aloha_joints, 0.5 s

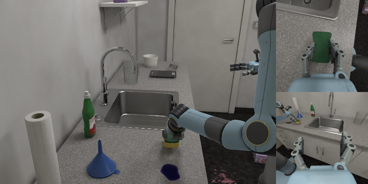R joints 8 38 62 -58 81 -104, 466 -352 1114, 40 90 -15, 91 -40 3, 104. L joints -24 26 106 -132 47 -40, 354 284 962, 53 -36 -77, -58 -82 -1, 41. Torso joints 708. Camera -293 953 1537, 74 -56 -37, -60 -80 -1
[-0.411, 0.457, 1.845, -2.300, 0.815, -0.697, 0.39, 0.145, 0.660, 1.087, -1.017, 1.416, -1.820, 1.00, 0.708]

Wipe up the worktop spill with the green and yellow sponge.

[-0.652, 0.740, 1.827, -1.965, 0.525, -0.819, 0.38, 0.146, 0.659, 1.085, -1.018, 1.416, -1.820, 1.00, 0.708]
